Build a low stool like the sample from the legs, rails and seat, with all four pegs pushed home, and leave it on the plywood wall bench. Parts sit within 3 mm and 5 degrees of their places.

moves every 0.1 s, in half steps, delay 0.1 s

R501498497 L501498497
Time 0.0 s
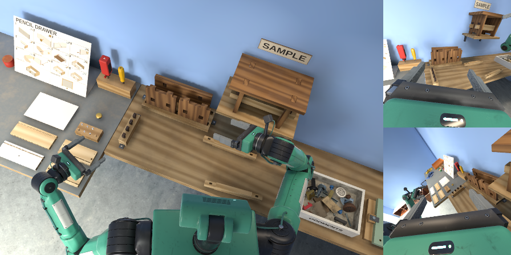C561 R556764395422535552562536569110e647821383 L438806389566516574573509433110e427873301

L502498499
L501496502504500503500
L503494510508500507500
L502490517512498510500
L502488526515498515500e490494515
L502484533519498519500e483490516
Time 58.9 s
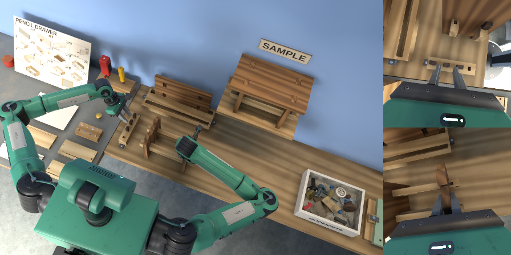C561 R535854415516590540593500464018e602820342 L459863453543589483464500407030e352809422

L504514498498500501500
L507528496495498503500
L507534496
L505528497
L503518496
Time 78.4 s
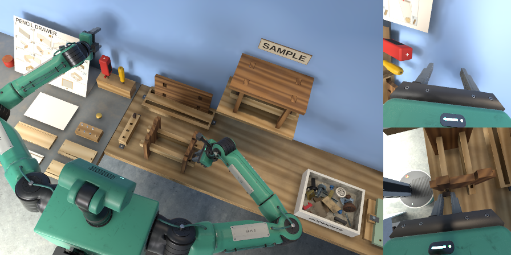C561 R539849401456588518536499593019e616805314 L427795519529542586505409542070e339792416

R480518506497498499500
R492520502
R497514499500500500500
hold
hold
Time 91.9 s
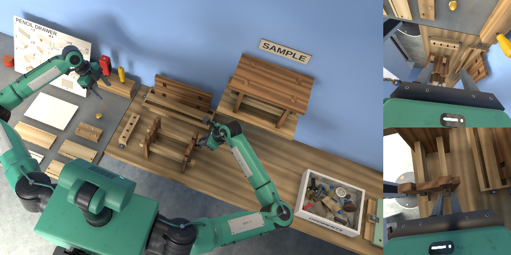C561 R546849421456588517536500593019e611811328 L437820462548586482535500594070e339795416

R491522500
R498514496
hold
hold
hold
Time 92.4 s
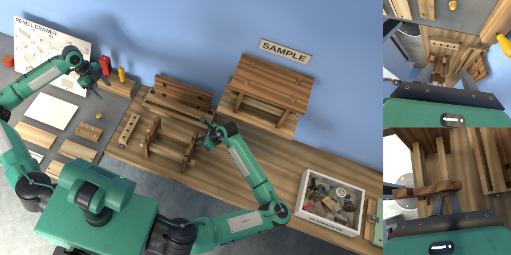C561 R543853422455588517536500593019e610813330 L437820462548586482535500594070e339795416

R499510498
R499520498500500500510
R499518498
hold
hold
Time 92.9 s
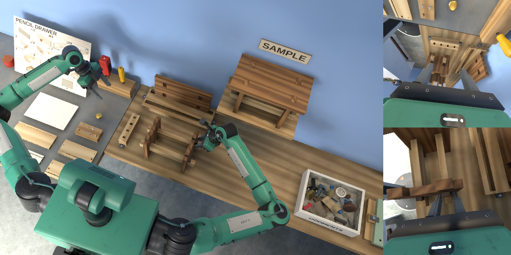C561 R543856422455588516536501593029e610814330 L436821462548586482535500594070e339795416

R501494497501500497500
R501480497494500485500e498480526
R501466497489500472500
R499464498488500465500
R501472497487500466500
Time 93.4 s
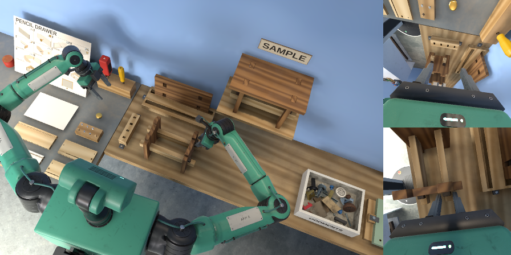C561 R543852422467594512535500593029e609811334 L437820462548586482535500594070e339795416

R503484496491500478500
hold
hold
R501498497500500500471
hold
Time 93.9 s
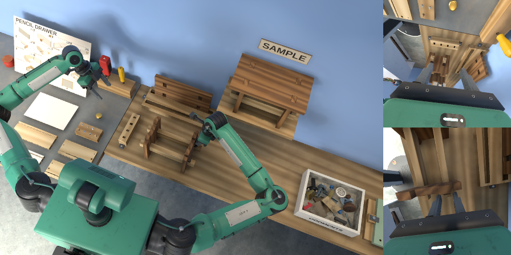C561 R544849421479598507536501593029e607807341 L437820462548586482535500594070e339795416

hold
hold
R499502498
R499514498
R497526499
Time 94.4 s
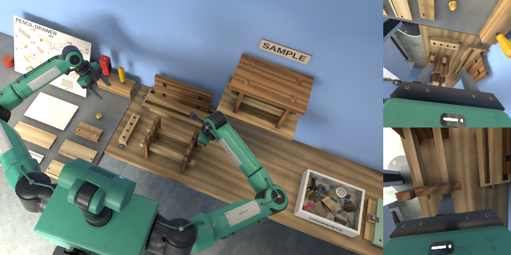C561 R544850422480598507536501593000e607807341 L436821462548586482535500594070e339795416

R497532499
R497534499
R499530498
R499518498500500500500
hold
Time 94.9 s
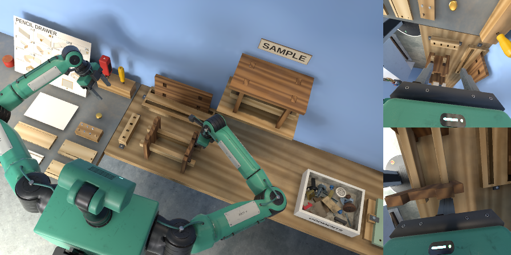C561 R543856422479598507536501593000e607810341 L436821462548586482535500594070e339795416

hold
R497516499
R497526499
R496532497
R496530497
R495522498
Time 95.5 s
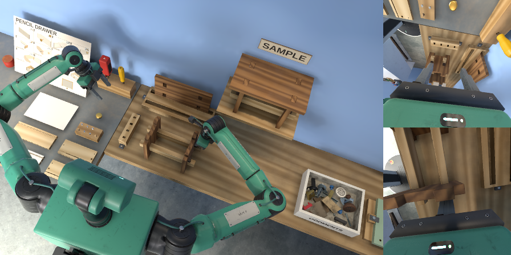C561 R543859422480598508536500593000e606811341 L436820462548586482535500594070e339795416

hold
hold
hold
R503496496 L526504507
R506472494 L553508515e540498529
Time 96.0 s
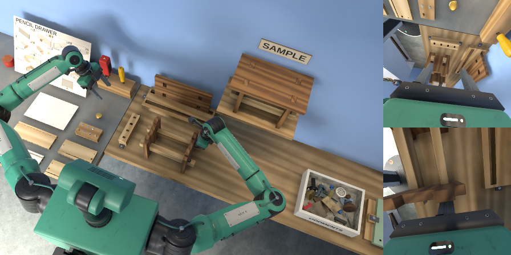C561 R543859422480598508536500593000e606811341 L437821462548586482535500594070e339795416

R510448490501500502500 L579512521502500499500
R510436485503500505540 L593510521504498500500
R510434481505500509540 L600512522506498499500
R508432480506498511540 L601514523
R504422478505498513540 L600518526504500498500
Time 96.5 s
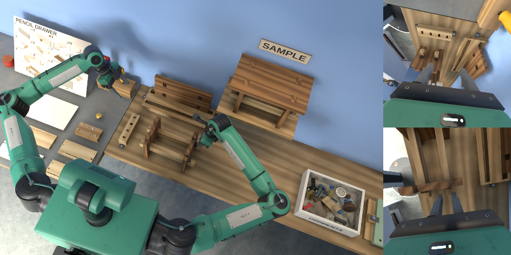C561 R546846419475596509536500593034e609807337 L459824469549586485535497594070e354796425

R499410473504500516540 L600518526504500498500e589506532
R490402473507500517527 L598516527505500497500e593498530
R482400475507500517500 L597514525
R473404478506498515500 L599516524505498497500
R468412483505500513500 L598516527
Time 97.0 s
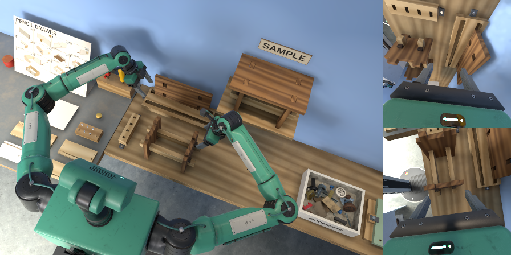C561 R544822413462591514535500594089e612801331 L485829476550586487535494593070e377797433

R470428486503500510500 L598516527505500497500
R476446488502500508500e498484510 L598516527
R485468492e499488507 L595516525506498499500
L587514524
L572512521504500498500
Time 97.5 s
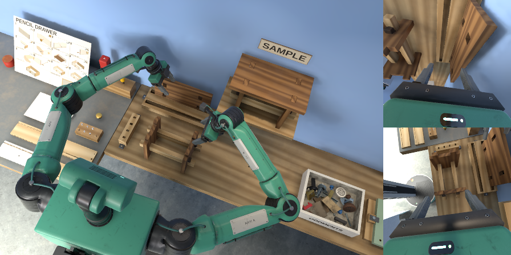C561 R539808411456588517535500594089e613796332 L511834483551585490535490593070e404797436

L553508515504500498500
L526502507
L505498502
hold
hold
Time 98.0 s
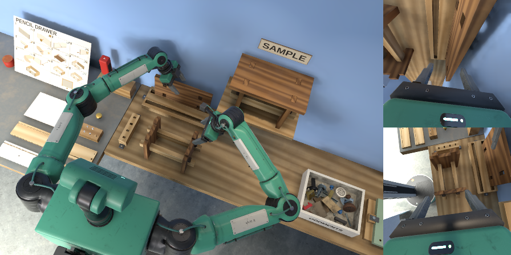C561 R539808411456588516535500594089e613796333 L521835486551585491535489593070e419797434

hold
hold
hold
hold
R495498498 L493498499
L493498499
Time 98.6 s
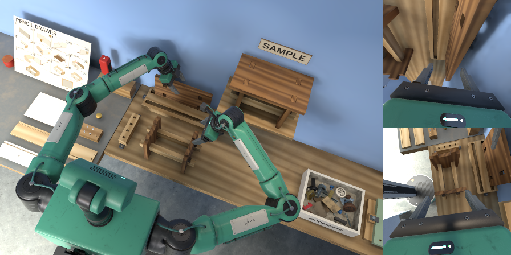C561 R539808411456588516535500594089e613796332 L521835486551585492534488593070e418797434

hold
L496496497
hold
hold
L504510500
L516526501e532504492
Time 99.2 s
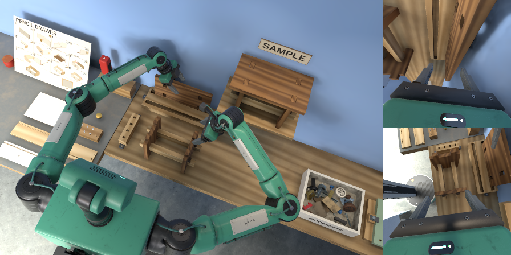C561 R538808411456588516535500594089e612796333 L520835486552585492534488593070e418797434

L522540499
L521540500499500498500
L513540500
L511534499
R495498498 L505524497
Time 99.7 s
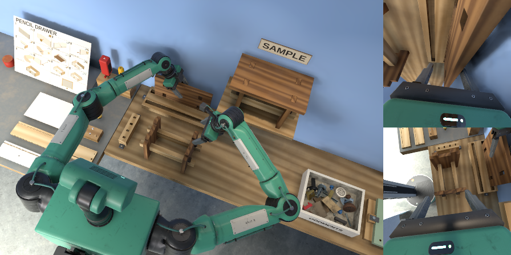C561 R539808411456588516535500594089e613795333 L526845487552585491535489593070e425800432

L501508497
hold
L496498497500500500460
L496498497500500500460
L496496497500500500460
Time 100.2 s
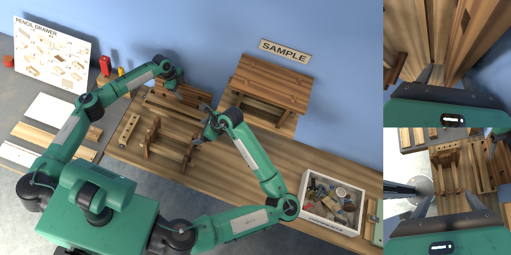C561 R538808411456588516535500594089e612795333 L526848487552585491534489593059e426802431

L496496497500500500460
L496496497500500500470
L496498497
hold
hold
hold
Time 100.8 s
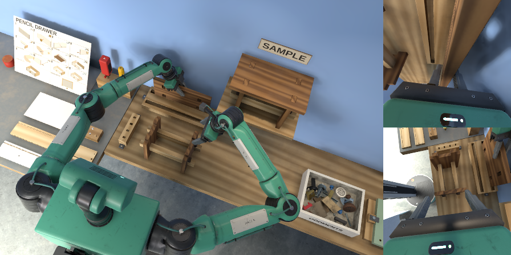C561 R538808411456588516535500594089e612796333 L526848487552585491534489593030e427802431

hold
hold
hold
L495474491
L493454488502500499500
L493442479510500497500
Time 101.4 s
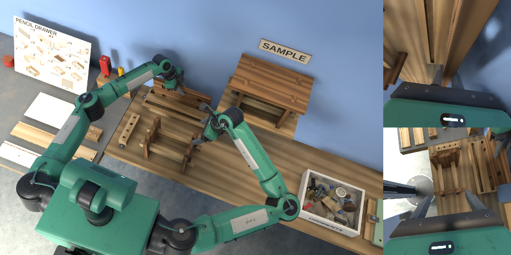C561 R539809412456588516535500594089e612796333 L527847487552585491534489593020e426802431

L489452472520500494500e448488514
L489470467527500490500e434500512
L489480467530500489500e430504510
L491486462532500488500e434504508
L492486459535500488500
